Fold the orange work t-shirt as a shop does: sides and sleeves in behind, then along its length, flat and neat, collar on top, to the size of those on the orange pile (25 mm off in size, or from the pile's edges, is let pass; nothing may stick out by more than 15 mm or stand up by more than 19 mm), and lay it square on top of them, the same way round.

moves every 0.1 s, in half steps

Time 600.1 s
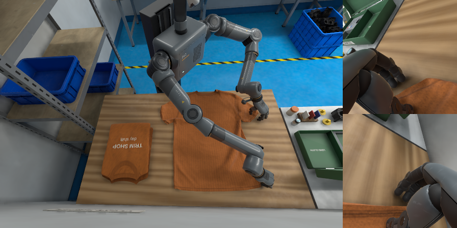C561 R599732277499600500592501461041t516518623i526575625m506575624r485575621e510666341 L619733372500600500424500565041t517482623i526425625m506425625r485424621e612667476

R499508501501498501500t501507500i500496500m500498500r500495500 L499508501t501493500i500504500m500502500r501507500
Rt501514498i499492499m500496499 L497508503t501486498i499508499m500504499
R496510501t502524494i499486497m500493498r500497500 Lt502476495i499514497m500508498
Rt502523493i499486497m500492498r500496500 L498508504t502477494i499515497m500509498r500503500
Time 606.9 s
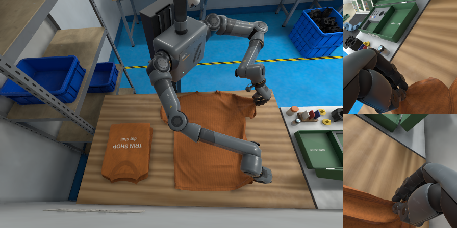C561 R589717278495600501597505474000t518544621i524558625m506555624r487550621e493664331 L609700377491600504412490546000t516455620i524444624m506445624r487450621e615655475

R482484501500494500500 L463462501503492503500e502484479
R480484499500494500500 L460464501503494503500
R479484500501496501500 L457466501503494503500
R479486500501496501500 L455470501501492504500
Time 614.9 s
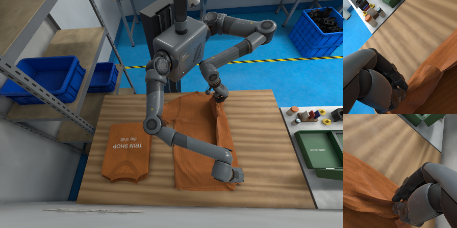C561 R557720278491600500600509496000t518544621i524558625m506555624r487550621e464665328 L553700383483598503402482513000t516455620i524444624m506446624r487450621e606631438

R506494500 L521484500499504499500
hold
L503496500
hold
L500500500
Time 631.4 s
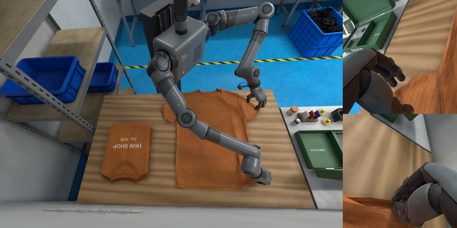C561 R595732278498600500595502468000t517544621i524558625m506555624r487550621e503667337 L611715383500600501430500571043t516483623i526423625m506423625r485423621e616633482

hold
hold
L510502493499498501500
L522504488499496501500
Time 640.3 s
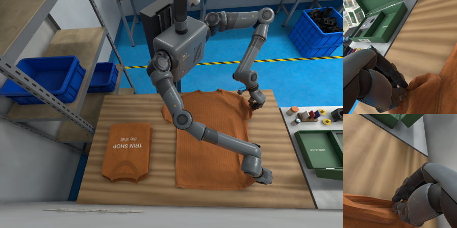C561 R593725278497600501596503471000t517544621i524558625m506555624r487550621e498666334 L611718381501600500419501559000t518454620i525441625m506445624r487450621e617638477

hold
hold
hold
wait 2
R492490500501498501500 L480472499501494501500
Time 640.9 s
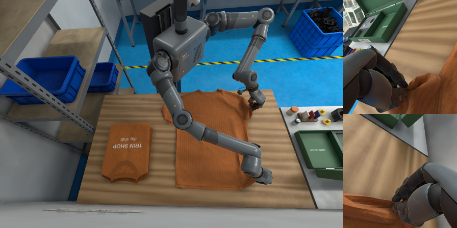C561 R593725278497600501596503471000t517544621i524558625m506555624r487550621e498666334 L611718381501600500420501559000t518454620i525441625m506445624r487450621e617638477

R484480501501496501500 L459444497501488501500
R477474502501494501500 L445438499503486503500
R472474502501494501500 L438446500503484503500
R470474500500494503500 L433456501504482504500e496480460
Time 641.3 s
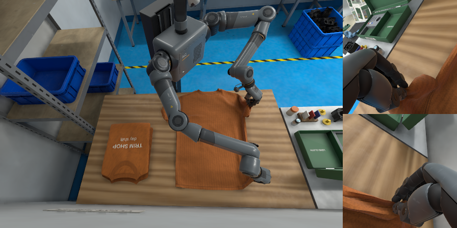C561 R589720278496600501597504475000t517544621i524558625m506555624r487550621e493665332 L602707381499600500415499552000t518454620i525441625m506445624r487450621e616634473

R467476500500492503500 L431464501504482504500e494482452
R462482500501492501500 L428474501504482504500
R457488501501492501500 L423482502504482507500
R456494500501490501500 L422494504504482507500
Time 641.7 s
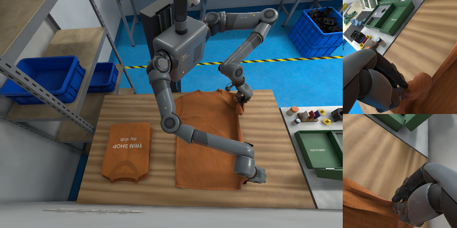C561 R580716278494600501598506481000t517544621i524558625m506555624r487550621e484664329 L584700381494600502408493538000t518454620i525441625m506445624r487450621e615632462

R455498501501490501500 L423506502504482507500
R453506499501492504500 L425518501504482510500e483516440
R456512500501492504500 L429526500504482510500
R460518501501490501500 L433534501502482509500
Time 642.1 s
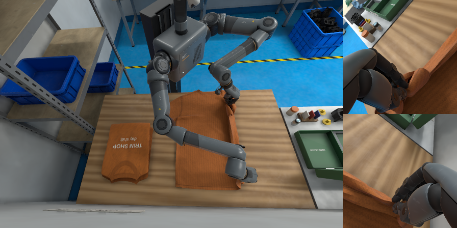C561 R571716278493600501599508487000t517544621i524558625m506555624r487550621e475665327 L569702381488599503404487526000t518454620i525441625m506445624r487450621e611636449

R463520501501490501500 L438540503502482509500
R465524500500492503500 L445544502502484509500
R469528501500492503500 L450548502501486507500
R472528502501492501500 L457548501500486506500
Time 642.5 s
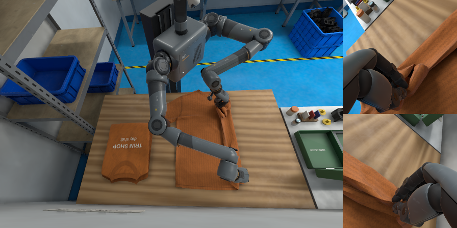C561 R563721279491600500599509494000t517544621i524558625m506555624r487550621e470667328 L555711381481598503403481513000t518454620i525441625m506445624r487450621e607645439

R476526500501494501500e489500502 L463544501500488506500
R482522501500496503500 L472538502500492506500
R487518501500496503500 L480532502500494503500
L491518502
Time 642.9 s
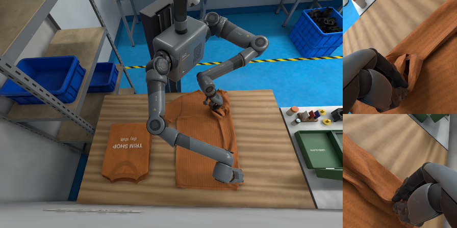C561 R558727279489599500599511499000t517544621i524558625m506555624r487550621e468667328 L547722381478597501403478505000t517454620i525441625m506445624r487450621e603651435

R500502500 L497504500
hold
hold
hold
R496500501 L493506501499498501500
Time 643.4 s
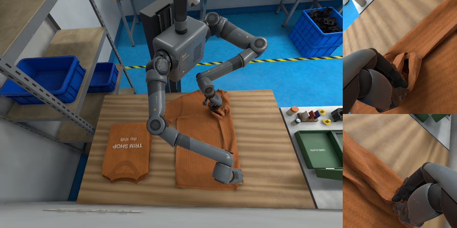C561 R558727279489599500599511499000t517544621i524558625m506555624r487550621e468667328 L547722381478597501403478504000t517454620i525441625m506445624r487450621e603651435

R493504501 L486514502499496501500
R492506500 L483516502500496503500
R492508500 L484514501501496501500
R492508500 L487514501
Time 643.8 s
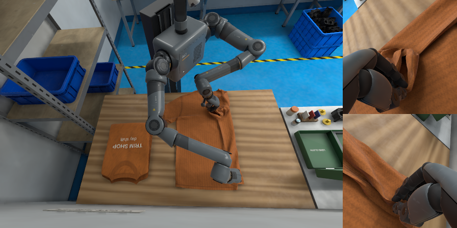C561 R556729279489599500599511499000t517544621i524558625m506555624r487550621e466667328 L543726381476597500403476501000t517454620i525441625m506445624r487450621e601654433

R493508501 L487514501499500501500
R494506500 L487512501499500501500
R494504500 L490508501
L494504500
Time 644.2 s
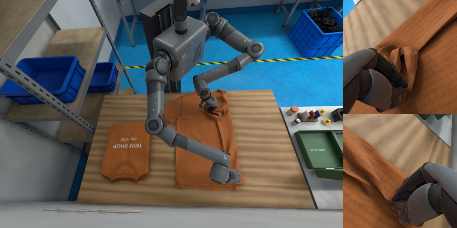C561 R555730279489599500599511499000t517544621i524558625m506555624r487550621e465668329 L541728382476597500403476501000t517454620i525441625m506445624r487450621e599656432

hold
hold
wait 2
R496502501t505529484i498477489m500489495r500501500 L496506501t504474485i498525489m500510495
R490504501499500499500t502515493i499485494m500494497r500504500 L490510501501500501500t502487494i499516494m500505498r500496500
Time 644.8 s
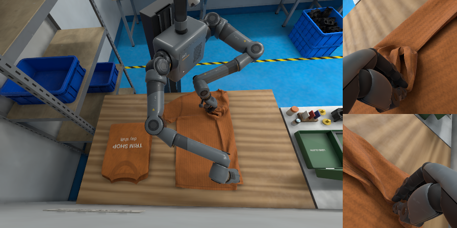C561 R555730279489599500599511499000t517544621i524558625m506555624r487550621e465668329 L541728381476597500403476501000t517454620i525441625m506445624r487450621e599657432

R486506499t500493501i500501499m500505500r499508500 L487510501t500509502i500500498m500494500r499492500
R484504501t499482502i501509499m500512500r499512500 L484506501t499518503i501493499m500489500r499488500
R484502501t500480502i501510499m500513500r499509499 L484502501t499521503i501492499m500488500r499492499
R482500501t500486502i501510500r499509500 L484500501m500493501r499491500
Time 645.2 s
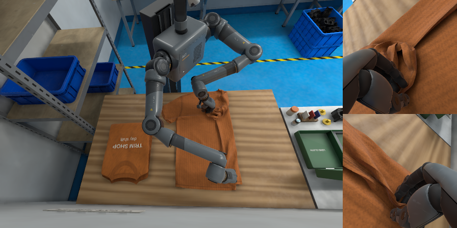C561 R552731279490599500599510499018t517530623i525564624m506565624r486561621e462668329 L538730382475597501403475501016t517468623i525436624m506435624r486439621e597658430

R480500502t500495501i501507500 L484500501t500505501m500498501e492496488
R479500500t500500501 L482500501i500500501
R479502500t500502500 L482498501t500498500m500501500r500499500
R477502499i500499501r500501500 L483496499i500501500
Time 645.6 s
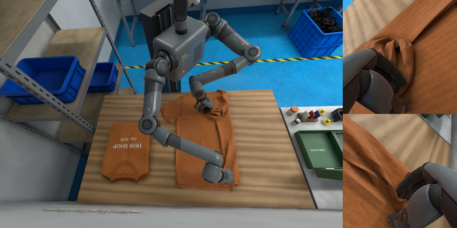C561 R548731279490600499599510499029t517525624i526571624m506569624r486567621e457668329 L534730382475597501403475501024t517474624i525433625m506433625r486434621e595658428

R479498500m500499501 L482494501500502497500
R479494500t500507499i500499500m500499500r500499500 L482490501499504496500t500502500i500498500m500498500r500498500
R480480502500504500500t501512497i500496498m500497499r500498500 L486472502499508493500t500502500
R483460505500508500500t501513497i500495499m500497499 L491454505499512487500t500502500i500497500m500498500r500498500
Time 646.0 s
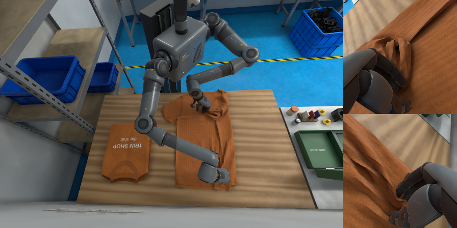C561 R543729279490600500599510498020t517532623i526570624m506568624r486566621e453666330 L530727382479598501402479504025t516474624i525433625m506432625r486432621e592657425

R484440506500512500500t500504499i500497500m500499500r500501500 L500438508499520484500t500503500i500496500m500497500r500497500e491434476
R486424508500516500500t499492501i500501500m500502500r500503500 L508426514498526483500t500502500i500498500m500498500r500498500e494394476
R488414511501520501500t499481503i501508501m500508501r499509500e479476498 L520422519498530483500t500506500i501494500m500494500r499494500e505374493
R491418514501522501500t499483502r499508500e472454499 L527428524498532486500e516398515
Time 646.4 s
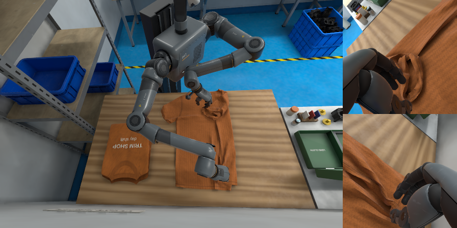C561 R539713281490599501598510486023t517530623i526569624m506570624r485569621e445660330 L532712384491600502403491523032t516477624i526429625m506429625r485429621e592637421

R495448510500514500500t500489501e479456498 L521454516499522493500e513446518
Rm500502500 L508484506i500499500
Rr500501500
hold
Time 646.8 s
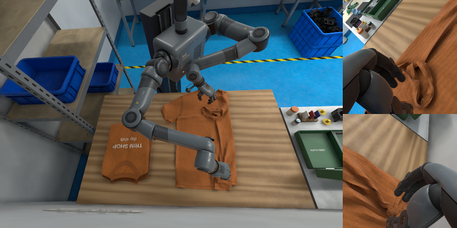C561 R539707282490599502597510480039t517519624i526574625m506575625r485575621e443654329 L535706387494600502405494532039t516481624i526425625m506425625r485425621e594630424

hold
hold
R501496501
hold
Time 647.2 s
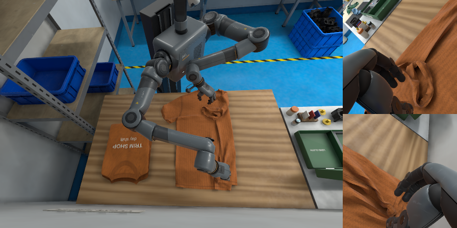C561 R539707282490599502597510480039t517519624i526574625m506575625r485575621e443654329 L535706387494600502405494532039t516481624i526425625m506425625r485425621e594631424

R500500500
hold
hold
R514500501500498497500t500502500i500499500r500498500 L506504497499494499500i500501500m500501500
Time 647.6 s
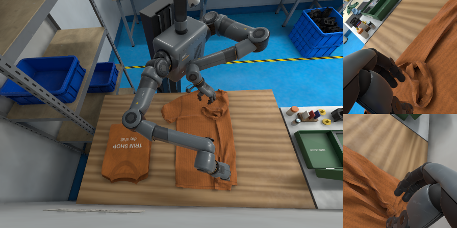C561 R539707282490599502597510480039t517519624i526574625m506575625r485575621e443654329 L535706387494600502405494532039t516481624i526425625m506425625r485425621e594631424

R531504499499496496500t500501500 L513508491499490499500
R541512498499496496500t500505499i500497499m500498499 L518514487500488497500
R547516498499494496500t500502500i500498500m500497500r500498500 L522518485500486497500
R548520496500494494500t500504500i500497500m500499500 L522520488499484499500
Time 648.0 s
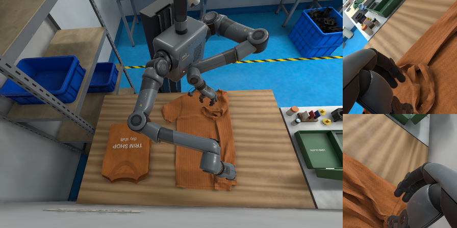C561 R547709282493600501598507483034t517522623i526572624m506573624r485573621e449658328 L538709384496600501403496523038t516481624i526426625m506426625r485425621e594632423

R547524498499494493500t500500501i500499500m500499500 L522524488499484499500
R544530498497496494500t500503500i500498500m500499500 L520528487500486497500
R540532496499496496500t500499500i500499500m500498500r500499500 L520530487499486496500t500499500r500501500
R533536497499496496500i500500501 L519530488499486496500
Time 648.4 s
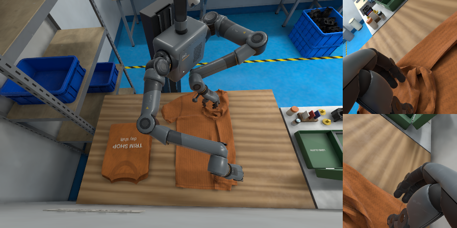C561 R557715281497600501599503487031t517524624i526570625m506572624r485572621e458664328 L543714381498600500401498512038t516481624i526426625m506426625r485425621e593636423

R528538498499496496500t500499500i500501500r500499500 L517532489500488497500i500501500
R526540498499498496500i500500499 L514534492499490499500
R520542498500498497500t500501500i500499500m500499500r500499500 L513532493499492499500t500499500r500501500
R513542499 L510530493500494497500m500501500
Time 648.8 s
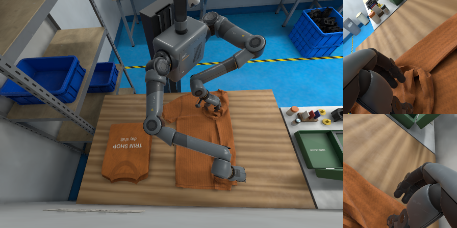C561 R563724280500600500599501490031t517523624i526570624m506571624r485571621e464668329 L547722379500600500400500504037t516480624i526427625m506426625r485426621e592640422

R510536499499498499500 L507526496500494497500
R506520500 L504514499
hold
R499500501
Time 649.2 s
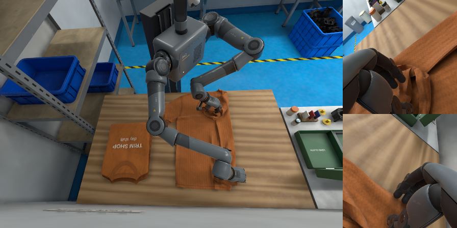C561 R564729280500600500600500490030t517523624i526570625m506570624r485570621e467671330 L548725378501600500400501501036t516480624i526427625m506427625r485427621e592642421

hold
hold
hold
hold
R500500497 L499500499
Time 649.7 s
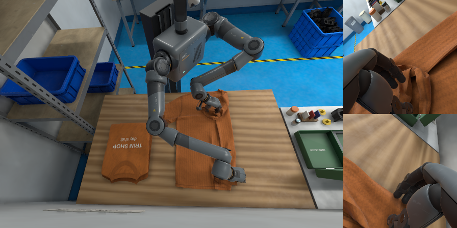C561 R564729280500600500600500490030t517523624i526570625m506570624r485570621e466671330 L548725378501600500400501501036t516480624i526427625m506427625r485427621e592642421

hold
hold
hold
hold
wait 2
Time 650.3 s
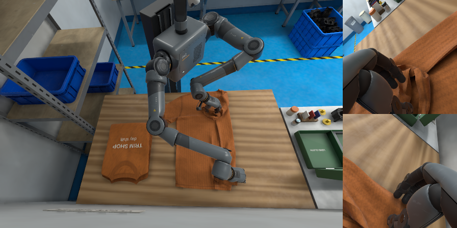C561 R564729280500600500600500490030t517523624i526570625m506570624r485570621e467671330 L548725378501600500400501501036t516480624i526427625m506427625r485427621e591642421

R500502503
R500506503
R501508501500502500500
R501506501
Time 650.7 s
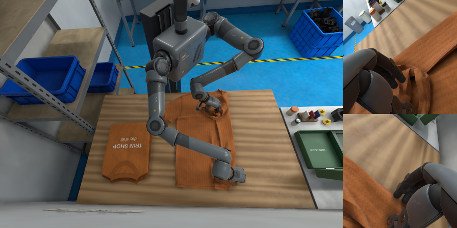C561 R564731280500600500599500490030t517523624i526570625m506570624r485570621e467671330 L548725378501600500400501501036t516480624i526427625m506427625r485427621e591642421

R500504500
R500502500
R500502500
R500502500
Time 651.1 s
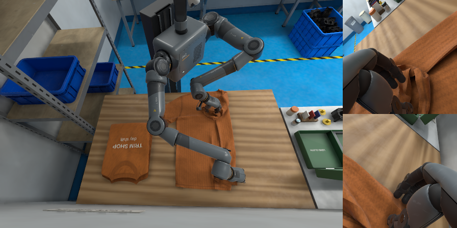C561 R564731280500600500599500489030t517523624i526570625m506570624r485570621e467671330 L548725378501600500400501501036t516480624i526427625m506427625r485427621e591642421

R500502500
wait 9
Rt500500499
hold
hold
Rt499500500
hold
hold
hold
hold
hold
Rt500500501
hold
Rt501500501
hold
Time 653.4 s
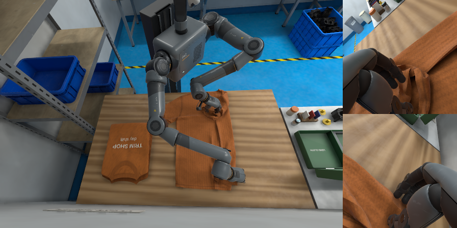C561 R564731280500600500599500489030t516524624i526570625m506570624r485570621e467671330 L548725378501600500400501501036t516480624i526427625m506427625r485427621e591642421

hold
hold
hold
hold
Rt500500499
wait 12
Rt499500501
hold
R500502500500498500500
hold
R500502500
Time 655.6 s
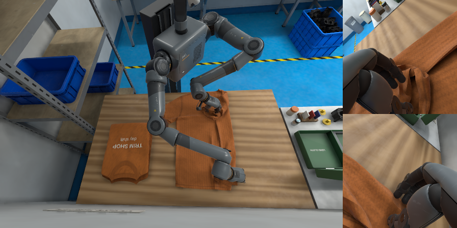C561 R564731280500600500600500490030t516524624i526570625m506570624r485570621e467671330 L548725378501600500400501501036t516480624i526427625m506427625r485427621e591642421

R500504500
R504504499
R508502500t500500499
R511504500
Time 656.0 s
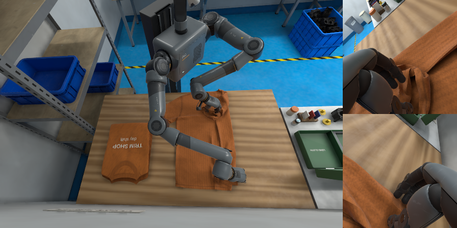C561 R565732280500600500600500490031t516523624i526570625m506570624r485570621e468672330 L548725378501600500400501501036t516480624i526427625m506427625r485427621e591642421

R511504500
R511502500
R513502499t501501500
R513502499
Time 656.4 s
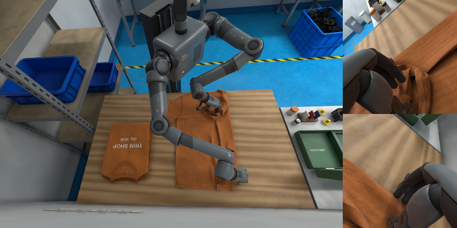C561 R568732280500600500600500490031t516522623i526570625m506570624r485570621e471672330 L548725378501600500400501501036t516480624i526427625m506427625r485427621e591642421

R513502499t501502500
R511502500
R511502500
R508502500t501502500
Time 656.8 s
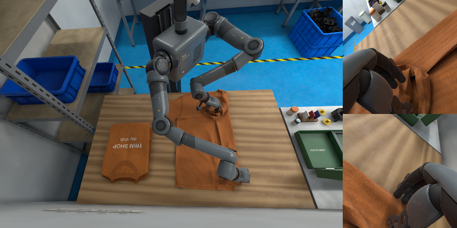C561 R570732280500600500600500490031t517523623i526570625m506570624r485570621e473672330 L548725378501600500400501501036t516480624i526427625m506427625r485427621e591642421

R506502500
Rt501503500
hold
hold
Rt500502500
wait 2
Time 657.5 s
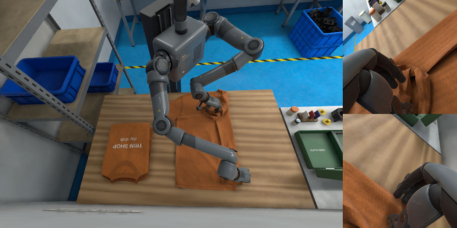C561 R571732280500600500600500490030t517524624i526570625m506570624r485570621e474672330 L548725378501600500400501501036t516480624i526427625m506427625r485427621e591642421

R500494500t500501500 L512504492500500503500t500502500i500498500m500498500r500498500
R500482500t499500500i500501500m500501500r500501500 L523508487e511490509
R499468501501502501500t500499500 L523510487
R493456504501506504500t500497500i500502500m500502500r500502500 L518512487
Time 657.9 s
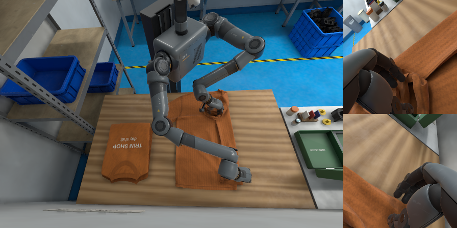C561 R570727280499600500599501489030t517524624i526571625m506571624r485571621e473671329 L552727376499600500400499501040t516481624i526425625m506425625r485425621e593641422

R486444508501508504500t500496500i500503500m500502500r500502500 L509514492
R480436510500508503500t500498500i500501500 L503514497
R472432514500510506500t500496500i500503500m500503500r500503500 L501512499
R467432517500512506500t500497500e457462491 L500512500
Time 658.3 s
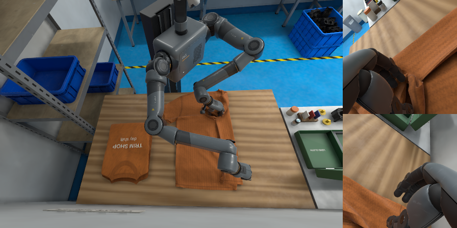C561 R565713283496600500598504482037t517520624i526573625m506574624r485574621e466666328 L553730375500600500400500501040t516482624i526425625m506425625r485425621e593643422

R467436520501514504500e456464494 L500508500
R469446520503514503500m500501500 L500504500
R482470513503508503500
R496490504
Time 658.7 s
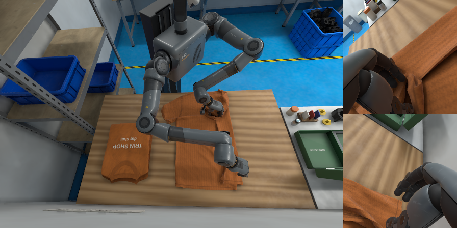C561 R560703286494600502596506474040t517519624i526575625m506575624r485575621e458660327 L553731375500600500400500501040t516482624i526425625m506425625r485425621e592643422

hold
hold
hold
L501500501t500498500i500502500m500502500r500502500
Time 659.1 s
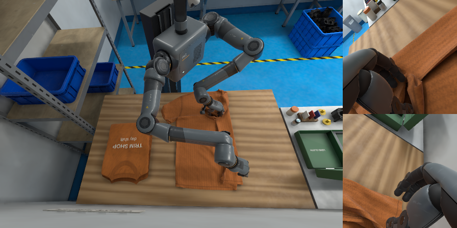C561 R560703286494600502596507475040t517519624i526575625m506575624r485575621e458660327 L553731375500600500400500501040t516482624i526425625m506425625r485425621e592643422

R500500500 Lt501490498i500505499m500503499r501506500
L504500502t502476494i499512497m500507498
Lt504464487i498520495m500511497r500505500
L503500500t504466486i498520494m500512497r500504500
